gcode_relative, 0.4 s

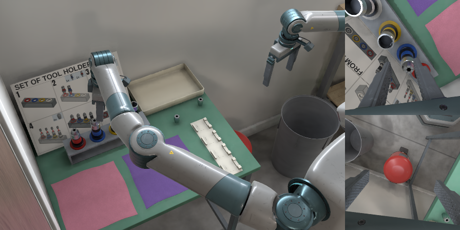R 526 -284 208, 0 0 -100, 0 100 0, 128. L 818 362 194, 10 10 -99, -75 66 -1, 43. Base. Camera -102 800 1366, 49 -42 -77, -64 -77 1

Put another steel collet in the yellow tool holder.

T2 G91 G1 X-29.4 Y-88.3 Z8.0 A0.1 B-0.2 C-14.1 S43.5
